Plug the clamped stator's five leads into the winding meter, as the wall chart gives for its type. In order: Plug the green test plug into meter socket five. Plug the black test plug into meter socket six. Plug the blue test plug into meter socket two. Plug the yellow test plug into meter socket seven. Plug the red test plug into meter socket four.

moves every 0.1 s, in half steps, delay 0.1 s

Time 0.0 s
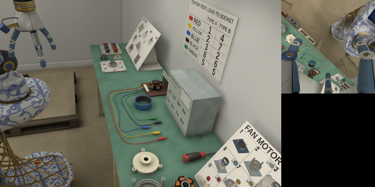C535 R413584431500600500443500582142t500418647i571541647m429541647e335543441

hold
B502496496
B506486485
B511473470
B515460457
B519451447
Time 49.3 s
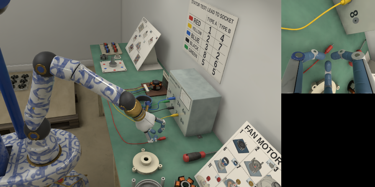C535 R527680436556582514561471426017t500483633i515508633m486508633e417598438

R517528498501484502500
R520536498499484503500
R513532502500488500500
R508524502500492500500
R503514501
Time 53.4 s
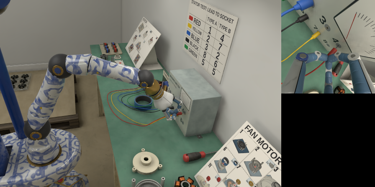C535 R547662450560579512556470422001t500491633i506503629m493506633e428603445

R509500504
R511500503
R513500502
R514500504t500511492i491495493m515489487
R514500504t500513491i490494492m516489485
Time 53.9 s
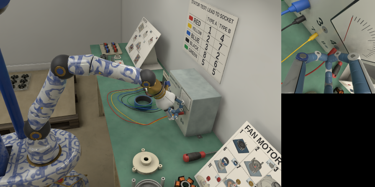C535 R549662451560579512555469423001t500491633i506503629m493506633e430604445

R515498503t500514489i488493490m518488483
R516500505
R516502505t500514490
R514502504
hold
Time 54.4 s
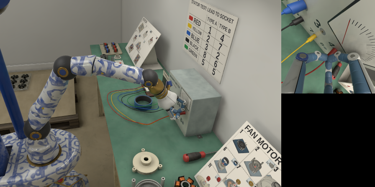C535 R551662452560579512556470423000t500491633i505503629m493506633e432605446

hold
hold
R503500501
R497500499
R495500498
Rt500513491i490494492m517488485
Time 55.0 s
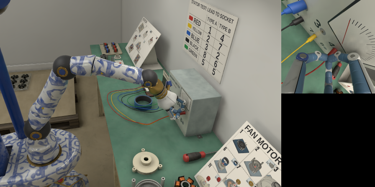C535 R551662452561579512555469423000t500492633i506503629m493506633e432605446

Rt500513490
Rt500514489i488493490m518487483
hold
Rt500509492i492495494m513490488
Rt500499497i501501500m502497495
Rt500492500i508504503m494501499
Rt500492500i508505503m492502499
Rt500492501m491503500
Rt500497500i505503502m495502500
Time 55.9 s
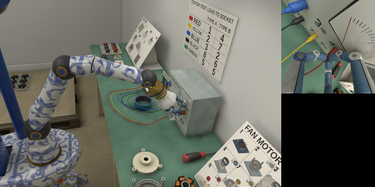C535 R550662451561579512555469423010t500486633i511506631m490507632e431605446

Rm499501500
Rt500501500i503502502
Ri500501500
Ri499500500
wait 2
R489488497t500494500i505502500m495503501
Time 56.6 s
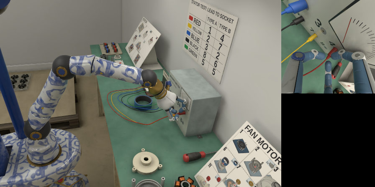C535 R550662451561579512555469423018t500483633i514509633m486509632e431605446

R476474493t500488500i511506499m490505500
R455462488t500487501i512506500m489506500
R439458483i508505500
R425454479t500496500
R420458478t500499499
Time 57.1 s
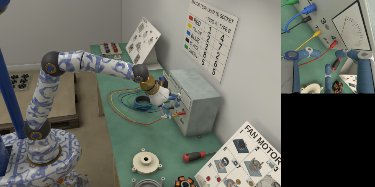C535 R540654449561578512555469423043t500470634i525515633m475514632e422600444

R429466482
R444472485
R462480489
R476486493
R487494498
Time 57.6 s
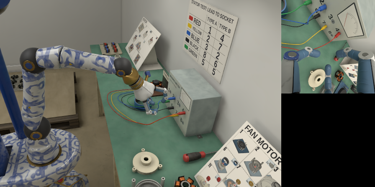C535 R525646444561578512555469423044t500470633i526515633m474515632e406596440

hold
hold
hold
hold
hold
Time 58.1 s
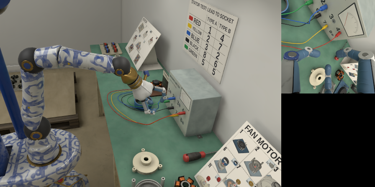C535 R524646444561579512555469423044t500470633i526515633m474515633e404595439

hold
hold
hold
hold
hold
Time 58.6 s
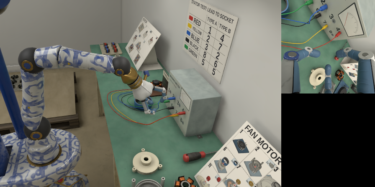C535 R524646444561579512555469423044t500470633i526515633m474515633e404595439

done
